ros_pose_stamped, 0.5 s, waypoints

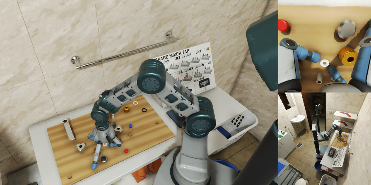R 481 -11 -5, 1 0 -100, 98 22 1, 33, tips 0 -26 127, 131 0 131, 0 26 127, -131 0 131. Base. Camera 55 463 916, 34 -66 -67, -88 -47 2
pose: {position: {x: 0.4812, y: -0.0107, z: -0.0054}, orientation: {x: 0.626, y: 0.780, z: 0.003, w: 0.003}}
gripper: {position: 0.0329}
thumb: {thumb_x: 0.0000, thumb_y: -0.0257, thumb_z: 0.1271}
index: {index_x: 0.1312, index_y: 0.0000, index_z: 0.1306}
middle: {middle_x: 0.0000, middle_y: 0.0261, middle_z: 0.1273}
ring: {ring_x: -0.1309, ring_y: 0.0000, ring_z: 0.1309}
base: {forward: 0.0000, left: 0.0000, turn_left: 0.000}

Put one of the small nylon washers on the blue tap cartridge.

pose: {position: {x: 0.4803, y: -0.0119, z: -0.0144}, orientation: {x: 0.632, y: 0.775, z: -0.001, w: 0.001}}
gripper: {position: 0.0238}
thumb: {thumb_x: 0.0000, thumb_y: -0.0216, thumb_z: 0.1279}
index: {index_x: 0.1236, index_y: 0.0000, index_z: 0.1382}
middle: {middle_x: 0.0000, middle_y: 0.0210, middle_z: 0.1282}
ring: {ring_x: -0.1235, ring_y: 0.0000, ring_z: 0.1382}
base: {forward: 0.0003, left: 0.0000, turn_left: 0.000}
